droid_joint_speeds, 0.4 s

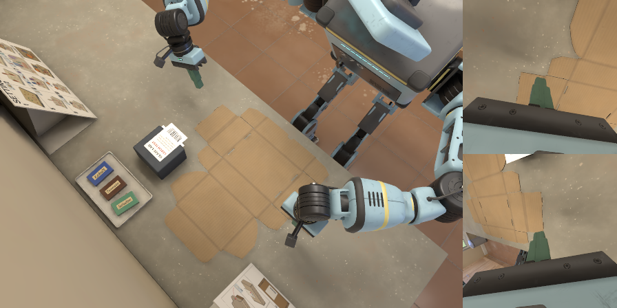R joints 100 68 -56 98 108 -89 20, 508 -349 122, 4 47 -88, 16 -87 -46, 0. L joints 128 26 -94 75 -85 89 -132, 616 161 89, 0 0 -100, 0 -100 0, 0. Torso joints 321. Base. Camera 890 162 1039, -28 -27 -92, -70 71 1

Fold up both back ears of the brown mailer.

[0.36, -0.89, -0.34, -0.54, -0.68, -0.43, 0.50, 1.00, 0.00, 0.00, 0.00, 0.00, 0.00, 0.00, 0.00, 1.00, 0.000, 0.000, 0.000, 0.000]
